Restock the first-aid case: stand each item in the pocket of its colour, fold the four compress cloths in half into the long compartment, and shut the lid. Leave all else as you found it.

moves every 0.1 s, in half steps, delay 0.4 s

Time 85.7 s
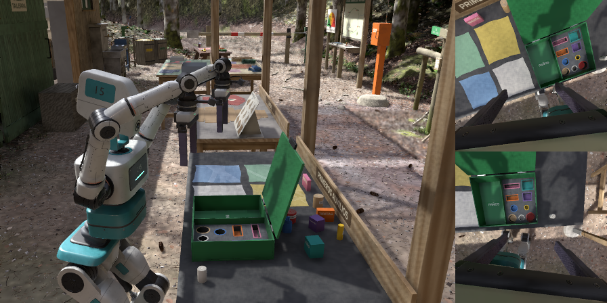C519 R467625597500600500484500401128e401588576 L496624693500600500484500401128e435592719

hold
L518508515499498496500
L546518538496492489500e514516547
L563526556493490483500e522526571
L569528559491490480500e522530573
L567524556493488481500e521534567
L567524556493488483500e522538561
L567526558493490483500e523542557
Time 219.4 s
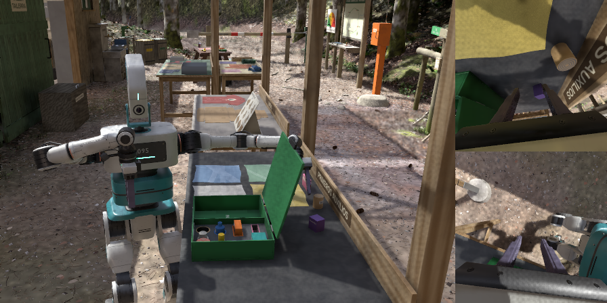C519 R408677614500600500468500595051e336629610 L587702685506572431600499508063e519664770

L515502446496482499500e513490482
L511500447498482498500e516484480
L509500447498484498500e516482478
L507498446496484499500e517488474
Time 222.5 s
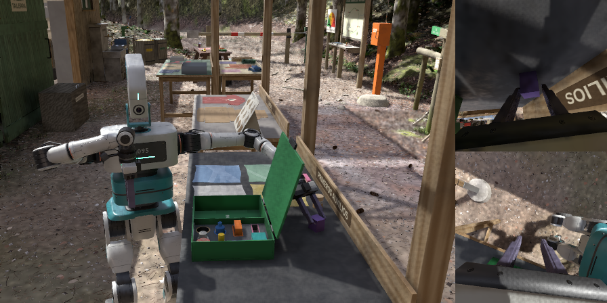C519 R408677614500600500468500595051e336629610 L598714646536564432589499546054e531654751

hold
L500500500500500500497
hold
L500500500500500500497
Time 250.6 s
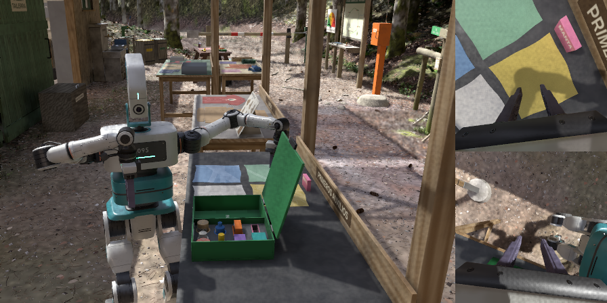C519 R408677614500600500468500595051e336629610 L567699736498600503595503470049e509637781

L560506527505484495500
L560506527503484496500
L562504527503484496500
L562504527505484497500
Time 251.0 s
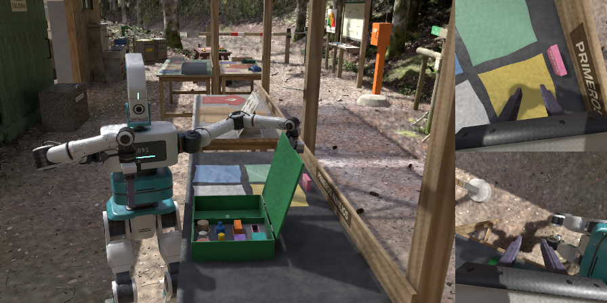C519 R408677614500600500468500595051e336629610 L582700744501600506599500486049e515638776

L560506529505484497500
L556506526503484496500
L534504516503490496500
L511502504
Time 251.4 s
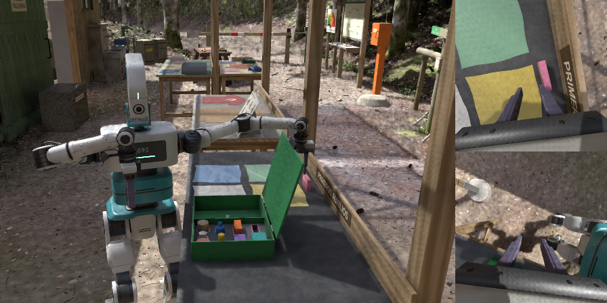C519 R408677614500600500468500595051e336629610 L596701750502600509600498498046e522639767

hold
hold
L506512503
L507524505
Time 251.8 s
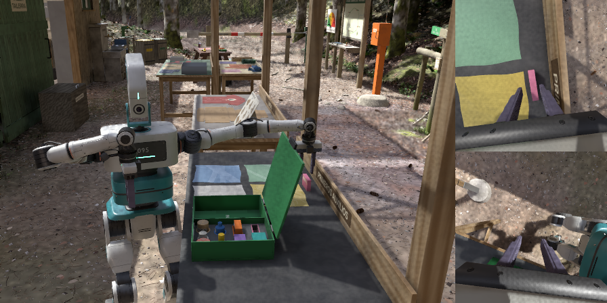C519 R409677614500600500468500595051e336629610 L605702754502599511600497508046e529642756

L509530506
L507528505
L505526505500498500500
L503524505
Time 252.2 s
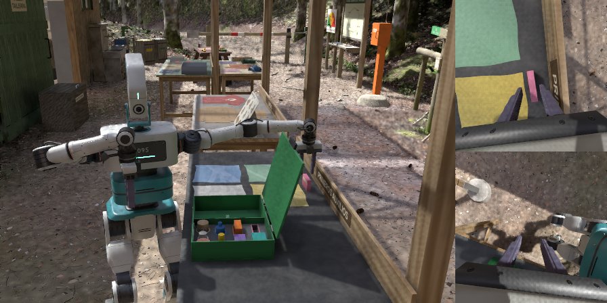C519 R408677614500600500468500595051e336629610 L605704755503599511600497508046e529643756

L502526502
L500524502
L500514502
L500504500
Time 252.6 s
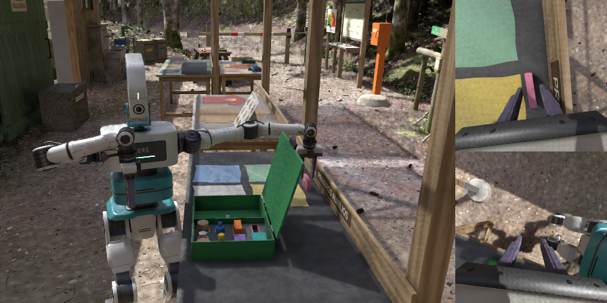C519 R408677614500600500468500595051e336629610 L607710756502599511600497508046e530644754

hold
hold
L500500500500500500497
hold
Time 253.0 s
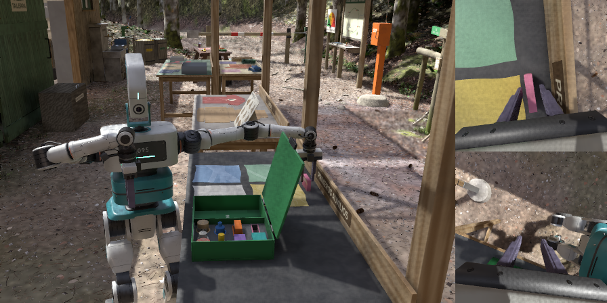C519 R408677614500600500468500595051e336629610 L607714757503599511600497508046e530645753

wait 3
L500500500500500500497
hold
L500500500500500500497
hold
L500500500500500500497
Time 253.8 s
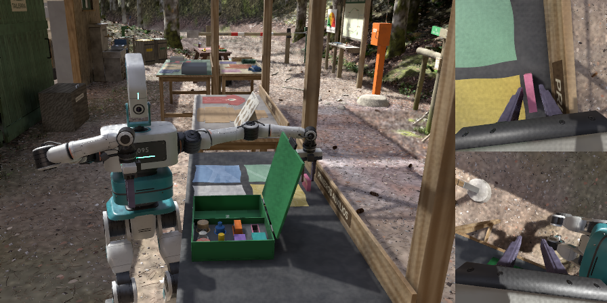C519 R408677614500600500468500595051e336629610 L607714757503599511600497508043e530645753

hold
L500500500500500500497
hold
L500500500500500500497
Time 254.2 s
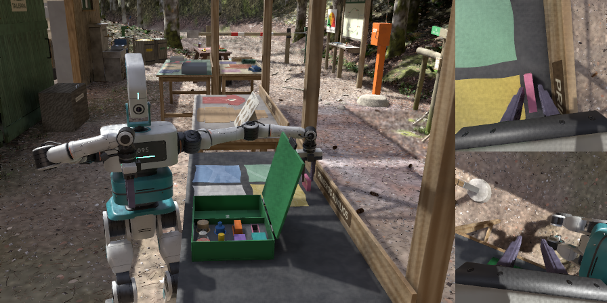C519 R408677614500600500468500595051e336629610 L607714757503599511600497508037e530645753

hold
L500500500500500500497
hold
L500500500500500500497
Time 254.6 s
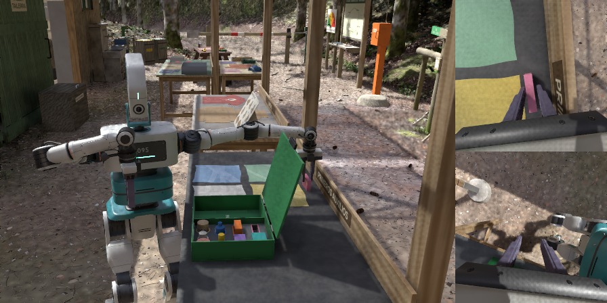C519 R408677614500600500468500595051e336629610 L607714757503599511600497508031e530645753

hold
L500500500498500500497
hold
L500500500500500500497
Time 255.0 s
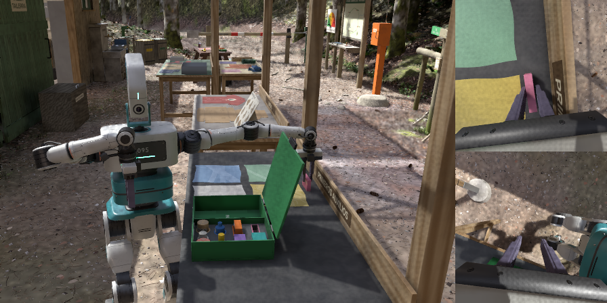C519 R408677614500600500468500595051e336629610 L607714757503599511600497508025e530645753

hold
hold
hold
hold
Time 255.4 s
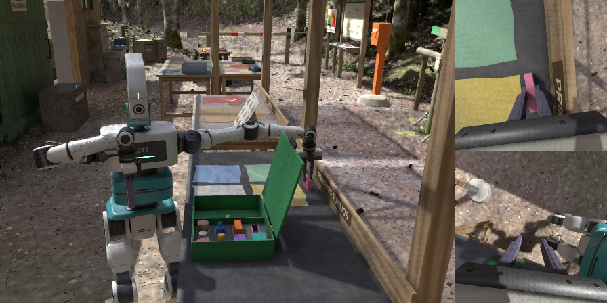C519 R408677614500600500468500595051e336629610 L607714757503599510600496508020e530645754

L494482499
L485464495e485492528
L462456485e468480553
L440458471e458472568
L425460463
